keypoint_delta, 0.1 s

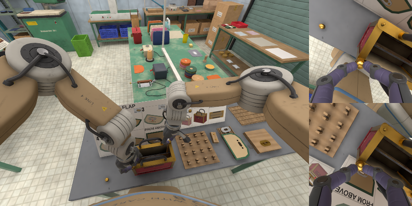R 76 565 255, 0 100 -1, -76 0 -65, 7, tips 0 -13 145, 0 11 145. L -97 567 141, 1 100 0, 76 0 65, 9, tips 0 12 145, 0 -13 145. Base. Head 0 48. Camera 731, 0 74 67, 100 0 0

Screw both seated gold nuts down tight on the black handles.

R500503500496501495507501505t500502499i500494498 L499501500493500495506500506t500476488i500533481 B500500500
